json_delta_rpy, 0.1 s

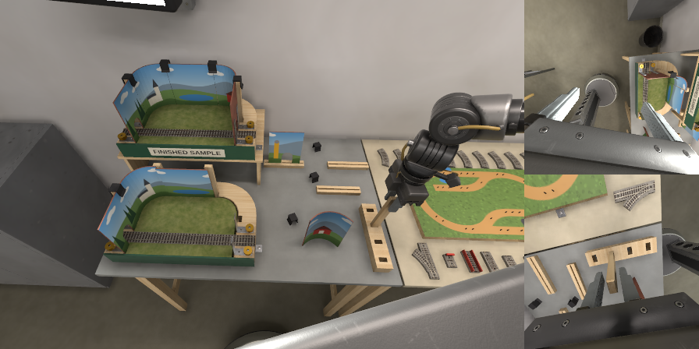R 393 -454 172, 0 0 -100, -96 27 0, 28. L 331 401 498, 0 -1 -100, 82 -57 0, 110. Base. Head -14 52. Camera 123 -18 767, 60 -15 -79, -24 -97 0

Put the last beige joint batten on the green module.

{"right": {"grip": 0.00}}
